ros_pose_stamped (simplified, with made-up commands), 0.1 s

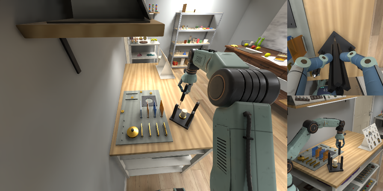R 574 -136 222, 0 -3 -100, -58 -81 2, 17, tips 0 -14 145, 16 10 146, -14 8 146. Base. Head -5 41. Camera 57 203 657, 75 -6 -66, -8 -100 0
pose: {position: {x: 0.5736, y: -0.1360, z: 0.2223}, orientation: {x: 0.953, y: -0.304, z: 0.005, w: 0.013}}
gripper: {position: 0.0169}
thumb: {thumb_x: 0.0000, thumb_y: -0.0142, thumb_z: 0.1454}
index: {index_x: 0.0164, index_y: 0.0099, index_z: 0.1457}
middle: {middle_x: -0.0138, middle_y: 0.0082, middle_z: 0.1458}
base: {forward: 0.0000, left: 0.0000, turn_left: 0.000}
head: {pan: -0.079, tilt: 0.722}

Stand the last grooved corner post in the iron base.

pose: {position: {x: 0.5728, y: -0.1359, z: 0.1890}, orientation: {x: 0.953, y: -0.304, z: 0.006, w: 0.013}}
gripper: {position: 0.0015}
thumb: {thumb_x: 0.0010, thumb_y: -0.0104, thumb_z: 0.1433}
index: {index_x: -0.0046, index_y: 0.0040, index_z: 0.1347}
middle: {middle_x: 0.0047, middle_y: 0.0049, middle_z: 0.1379}
